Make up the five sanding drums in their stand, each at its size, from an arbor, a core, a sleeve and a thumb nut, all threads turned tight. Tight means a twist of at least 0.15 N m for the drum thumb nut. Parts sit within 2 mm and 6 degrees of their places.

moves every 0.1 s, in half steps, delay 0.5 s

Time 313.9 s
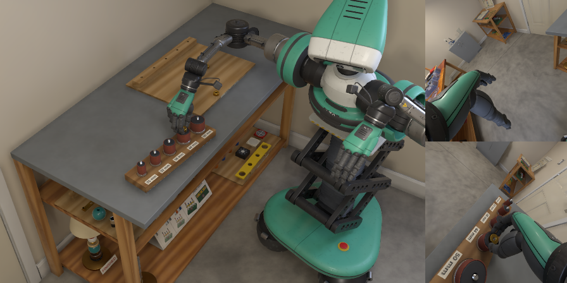C542 R476808613499600501449501414021t515529625i524564625m506565625r490540566l479539559e524768710 L596754514499600500571500570096t515512623i521394624m504394625r487393622l472396602e685750515

R499500502500538500500i498490496m499490496r500500497
R500500500500538500500t503524492i498489496m499489495r500500497l501501498
R500498500502538501500l501501498
R499498502502536501500t505525491i498488496m500488495r500500497l501501498
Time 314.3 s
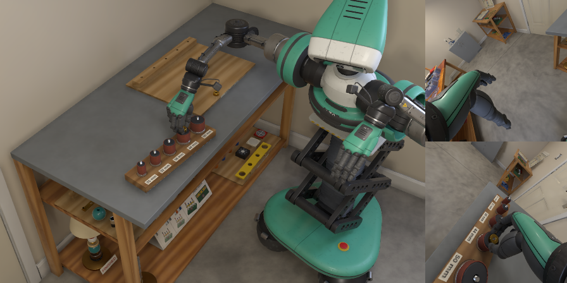C542 R476808613499600501442501419019t515528624i524562626m506563625r490540566l479539559e524768710 L596754514499600500571500570096t515512623i521394624m504394625r487393622l472396602e685750515

R499498502500532500500r500500497l500500498
R499498502500528500500l500500498
R499498502500518500500
Ri498489496r500501498l500501498
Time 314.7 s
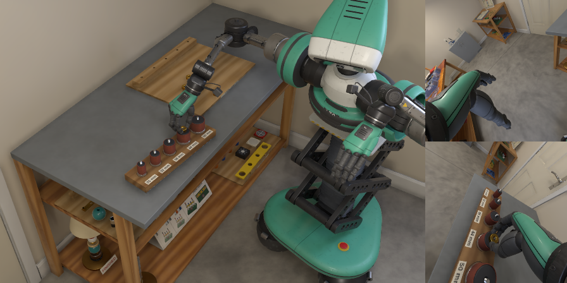C542 R476808613500600501422501437016t514531624i523562625m506563625r490540562l479540556e523766709 L596754514499600500571501570096t515512623i521394624m504394625r487393622l472396602e685750515

hold
Rt507526490
Rt508526490r499501499l500501499
hold
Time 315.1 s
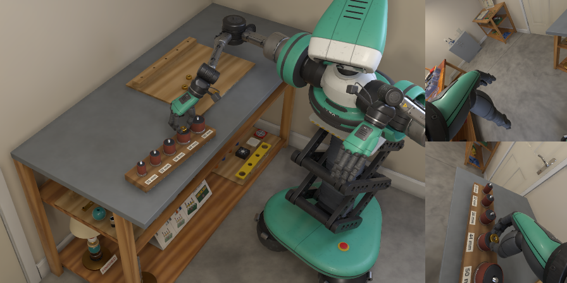C542 R477808613500600502410501457016t513531624i524561625m507563625r491540559l479540553e521762706 L596754514499600500571500570096t515512623i521394624m504394625r487393622l472396602e685750515

hold
R498498503500514500500r500502499
R498498503500528500500
R499498504502534501500
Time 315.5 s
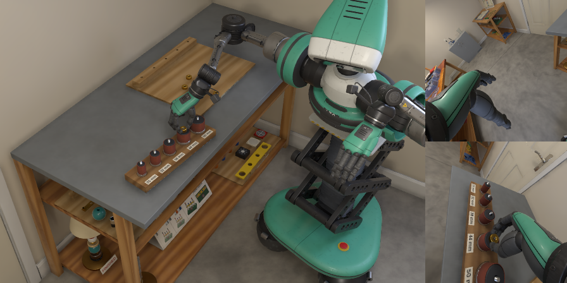C542 R477808613500600502409501460016t513531624i524561625m507563625r491541557l479541552e520761706 L596754514499600500571500570096t515512623i521394624m504394625r487393622l472396602e685750515

R499498504502530501500e486480482
R499498504500518500500
R498498503500508500500t509525491
hold
